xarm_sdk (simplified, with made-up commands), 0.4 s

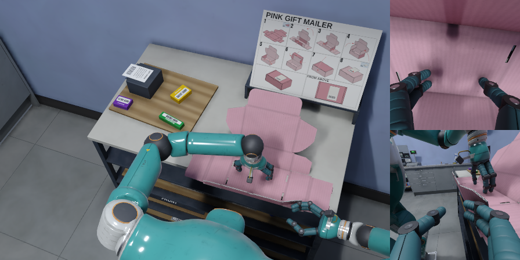R 344 -167 886, 7 98 -20, 100 -8 0, 33, tips 0 -26 146, 12 24 147, -12 24 147. L 469 5 870, 19 -1 -98, -8 100 -2, 89, tips 0 54 145, 12 -53 146, -12 -52 147. Base. Camera -259 -159 2129, 53 28 -80, 37 -93 -8
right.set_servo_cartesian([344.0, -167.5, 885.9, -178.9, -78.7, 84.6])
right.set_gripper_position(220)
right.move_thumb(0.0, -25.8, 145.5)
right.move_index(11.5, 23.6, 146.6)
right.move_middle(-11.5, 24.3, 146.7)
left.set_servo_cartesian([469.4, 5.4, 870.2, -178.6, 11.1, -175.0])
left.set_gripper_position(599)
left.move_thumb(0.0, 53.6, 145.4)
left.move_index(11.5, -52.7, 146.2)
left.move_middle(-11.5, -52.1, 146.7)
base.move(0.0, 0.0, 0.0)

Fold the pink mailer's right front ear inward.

right.set_servo_cartesian([371.5, -131.4, 895.2, -178.8, -78.7, 87.1])
right.set_gripper_position(231)
right.move_thumb(0.0, -26.1, 145.6)
right.move_index(11.5, 25.5, 146.6)
right.move_middle(-11.5, 24.6, 146.7)
left.set_servo_cartesian([468.1, 7.4, 861.2, -178.6, 10.7, -175.0])
left.set_gripper_position(500)
left.move_thumb(0.0, 49.6, 146.2)
left.move_index(11.5, -43.8, 148.2)
left.move_middle(-11.5, -52.7, 146.7)
base.move(0.0, 0.2, 0.0)
